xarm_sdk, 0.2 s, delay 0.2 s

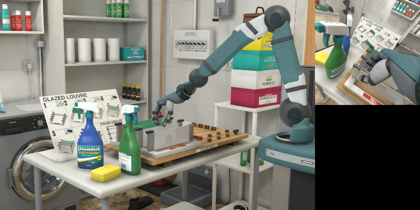R 309 -444 185, 33 -3 -94, 6 -100 5, 24, tips 15 27 124, 21 66 125, 4 67 125. Base. Camera 1395 667 520, -68 -71 -17, -72 69 1
arm.set_servo_cartesian([309.4, -443.5, 184.5, 176.7, -19.3, 4.8])
arm.set_gripper_position(215)
arm.move_thumb(15.0, 27.2, 124.1)
arm.move_index(21.1, 66.4, 125.1)
arm.move_middle(3.5, 66.6, 125.2)
base.move(0.0, 0.0, 0.0)

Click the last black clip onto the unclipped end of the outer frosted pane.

arm.set_servo_cartesian([308.4, -443.7, 183.6, 177.0, -19.0, 4.7])
arm.set_gripper_position(219)
arm.move_thumb(15.3, 26.5, 124.2)
arm.move_index(21.1, 66.2, 125.0)
arm.move_middle(3.5, 67.2, 125.2)
base.move(-0.3, 0.0, 0.0)
